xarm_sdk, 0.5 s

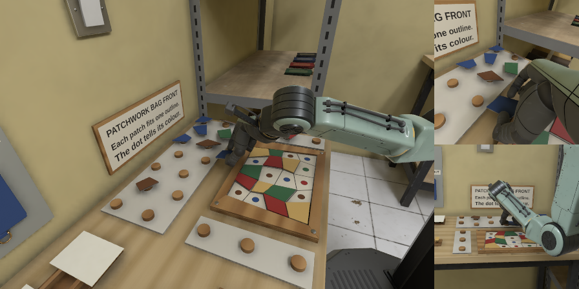R 586 -121 23, 47 -8 -88, -14 -99 2, 20, tips 23 29 129, 23 81 131, 8 54 76, -13 52 68. Base. Camera 606 403 384, 2 -85 -53, -100 1 -4
arm.set_servo_cartesian([585.5, -121.0, 22.7, 178.9, -28.6, -7.4])
arm.set_gripper_position(146)
arm.move_thumb(22.9, 29.0, 129.4)
arm.move_index(22.7, 81.4, 131.0)
arm.move_middle(8.1, 54.3, 76.0)
arm.move_ring(-13.4, 51.8, 67.7)
base.move(0.0, 0.0, 0.0)

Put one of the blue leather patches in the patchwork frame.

arm.set_servo_cartesian([511.4, -122.7, 7.0, 179.0, -28.7, -1.2])
arm.set_gripper_position(35)
arm.move_thumb(23.0, 35.3, 126.7)
arm.move_index(23.9, 74.1, 128.2)
arm.move_middle(8.1, 53.8, 76.2)
arm.move_ring(-13.4, 51.2, 68.0)
